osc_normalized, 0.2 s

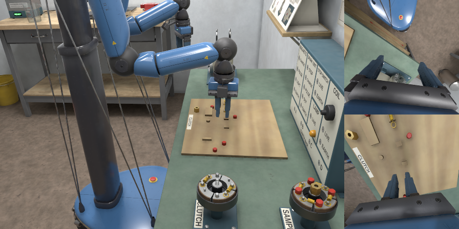R 447 -177 81, 0 -1 -100, 100 -9 0, 21. L 258 284 154, 0 0 -100, -44 90 0, 94. Base. Camera 438 -1113 593, -15 86 -48, 99 15 -5

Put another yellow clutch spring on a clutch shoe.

[0.031, 0.294, -0.011, 0.002, 0.001, 0.075, 0.56, 0.000, 0.000, 0.000, 0.000, 0.000, 0.000, -1.00, 0.000, 0.000, 0.000]
